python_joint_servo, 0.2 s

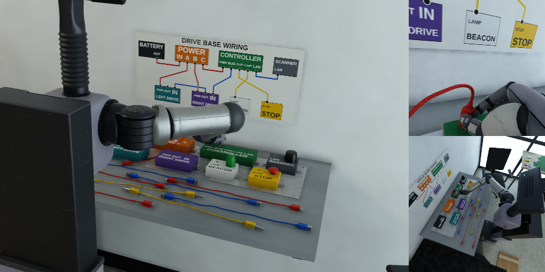R joints 90 45 59 87 11 42 -24, 666 -186 62, 58 41 -71, 69 -71 16, 0, tips 21 37 102, 12 56 106, 6 38 53, -8 36 46. Torso joints 772. Base. Camera -857 -626 735, 88 27 -38, 32 -95 5
arm.servo_j([1.576, 0.790, 1.035, 1.526, 0.196, 0.730, -0.414])
arm.gripper.move(0.000)
arm.move_thumb(0.021, 0.037, 0.102)
arm.move_index(0.012, 0.056, 0.106)
arm.move_middle(0.006, 0.038, 0.053)
arm.move_ring(-0.008, 0.036, 0.046)
torso.move(0.772)
base.move(0.000, 0.000, 0.000)

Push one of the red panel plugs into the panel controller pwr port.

arm.servo_j([1.548, 0.775, 1.036, 1.516, 0.172, 0.730, -0.389])
arm.move_thumb(0.021, 0.060, 0.088)
arm.move_index(0.018, 0.025, 0.092)
arm.move_middle(0.005, 0.038, 0.053)
arm.move_ring(-0.008, 0.036, 0.047)
